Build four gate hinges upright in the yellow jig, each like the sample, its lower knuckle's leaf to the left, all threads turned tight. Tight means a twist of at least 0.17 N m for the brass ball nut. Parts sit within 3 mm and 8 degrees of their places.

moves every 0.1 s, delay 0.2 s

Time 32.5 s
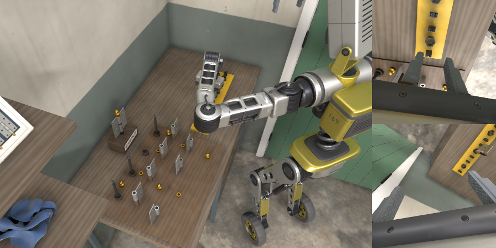C549 R603653539500600500408500460110e668616513 L523730480500600501589501454035e516680411

L479503435500504500500e542492446
L479503436500504500500e544493453
L479503435499504500500e543493462
L479503435499504500500e541494470
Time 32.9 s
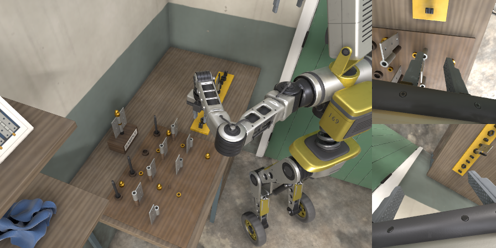C549 R603653538500600500408500460110e669616513 L512732448500600501586501449035e537674380

L479503435499504500500e538495476
L479503435499504500500e532499482
L479503435499504500500e527502486
L479505436500504500500
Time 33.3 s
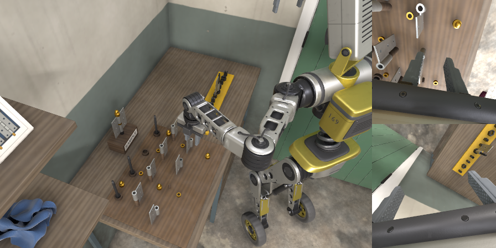C549 R604653538500600500408500460110e668617513 L504733424500600500583500445035e550672371

L480514439500503500500
L482524444499503501500
L486538458499503501500e500513499
L490546473e495519501
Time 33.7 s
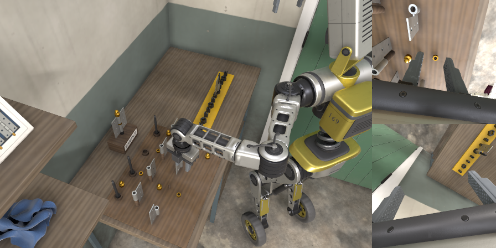C549 R604653539500600500408500460110e669616513 L495738397501600501581500441035e559673366

Re500500500 L494539487e494516502
L498526496e495509501
L500512500e499504501
L500504501
